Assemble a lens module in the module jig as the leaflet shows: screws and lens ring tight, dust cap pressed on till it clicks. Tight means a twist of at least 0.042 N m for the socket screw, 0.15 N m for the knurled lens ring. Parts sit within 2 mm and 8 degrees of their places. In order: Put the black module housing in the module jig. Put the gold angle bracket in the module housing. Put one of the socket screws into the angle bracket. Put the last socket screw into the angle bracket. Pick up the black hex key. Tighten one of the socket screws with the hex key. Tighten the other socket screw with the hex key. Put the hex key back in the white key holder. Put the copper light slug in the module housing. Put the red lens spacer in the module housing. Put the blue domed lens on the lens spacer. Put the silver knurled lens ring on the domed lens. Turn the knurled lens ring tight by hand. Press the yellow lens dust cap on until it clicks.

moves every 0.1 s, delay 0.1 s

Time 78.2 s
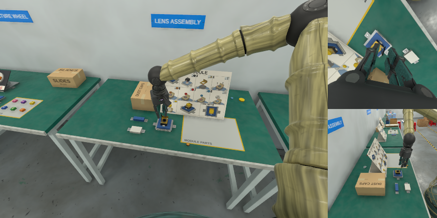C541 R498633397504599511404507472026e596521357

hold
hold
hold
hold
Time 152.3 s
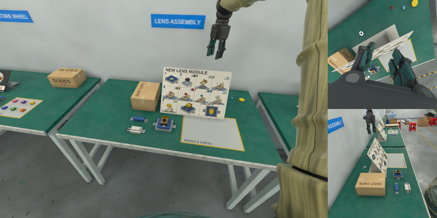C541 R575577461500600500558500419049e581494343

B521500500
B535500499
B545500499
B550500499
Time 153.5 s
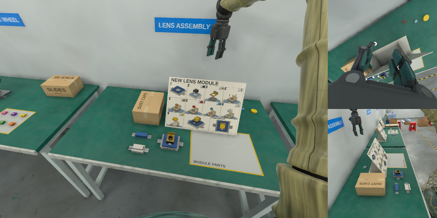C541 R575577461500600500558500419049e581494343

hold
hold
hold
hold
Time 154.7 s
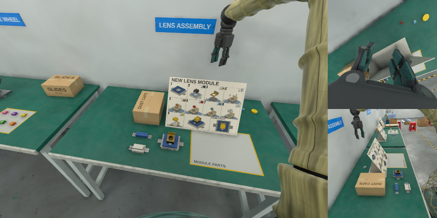C541 R586592459500600500553500415049e588498345

R533544496500505500500e520517506
R534545496500506500500e518518507
R534545496501506499500e518519507
R533544496501505499500
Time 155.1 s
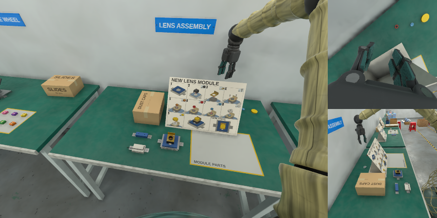C541 R599610458499600499547500412049e594505348

R533544496500505500500
R533544497500506500500
R532546497500505500500
R529547496501504500500
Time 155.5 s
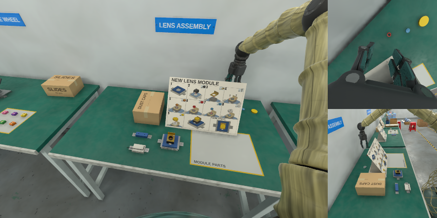C541 R616632456500600499538499408049e603518353

R520547497501503499500
R511544498501502499500e507526510
R503534499
R500522499
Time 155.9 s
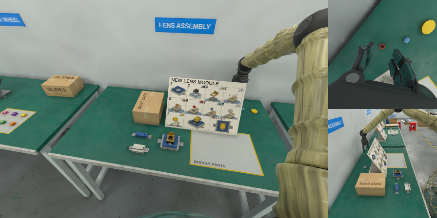C541 R624652455500600500535500406049e606529356

R499509500
R499502499500500500500
R499499499
hold
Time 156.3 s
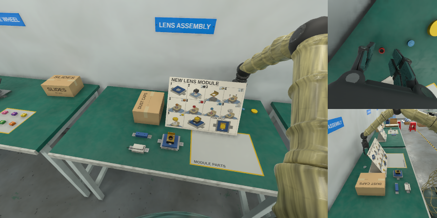C541 R624656455500600500535500406049e606531357

hold
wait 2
R498498500
hold
R499498499
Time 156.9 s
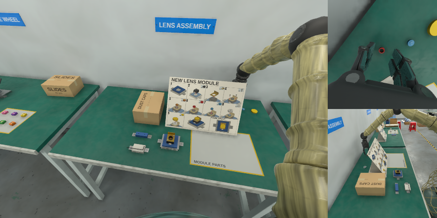C541 R624656456500600500535500406049e606531357

hold
hold
hold
hold
hold
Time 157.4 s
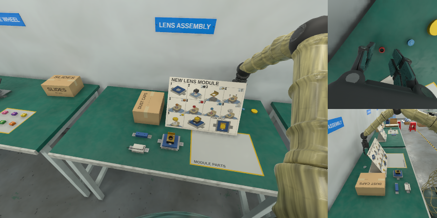C541 R624656455500600500535500406049e606530357

R499507500500500500495
R500514501500500500491
R500515501
R500511501501500500497
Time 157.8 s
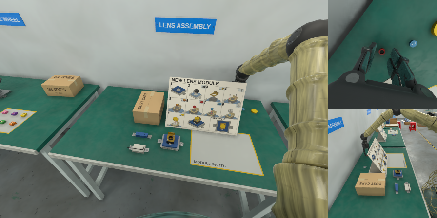C541 R624661456500600499535500406040e606534359

R500508500
R499505499500501500496
R499503500
R500502500500500500500
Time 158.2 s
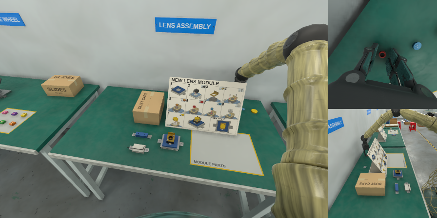C541 R624664456500600500534500406032e606536360

hold
hold
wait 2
R500498499500500500496
R500497499500500500492
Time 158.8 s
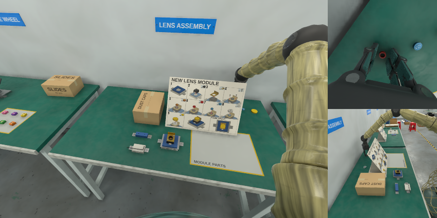C541 R624664456500600500534500406029e606536360

R499497500
hold
R499498500500500500476
hold
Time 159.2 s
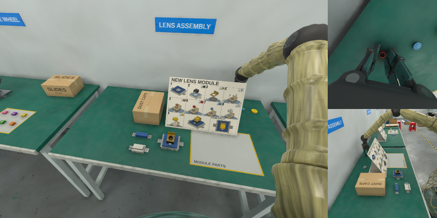C541 R624663456500600500534500406014e606535360

hold
hold
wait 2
R499486499
R499471499
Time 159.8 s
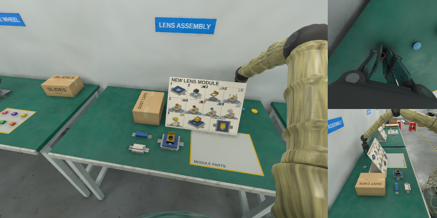C541 R624661456500600500534500406014e606534359

R499455499e502475488
R499445500e502471485
R499439500500502500500e500468484
R499437500500503501500
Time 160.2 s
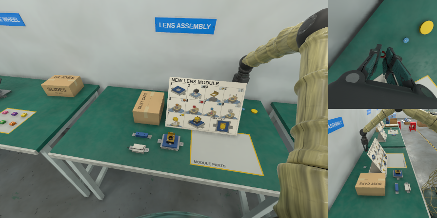C541 R624639456500600501533501406014e606521353

R499437499499503501500
R499437499499504502500
R499437500499505502500
R499437500500504501500e499479485
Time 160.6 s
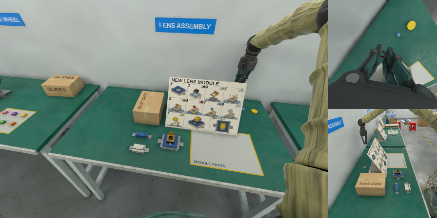C541 R624612456497600501527501404014e605509345

R496438498500504501500
R491441493500505502500
R476453483499505502500
R461469472499505502500
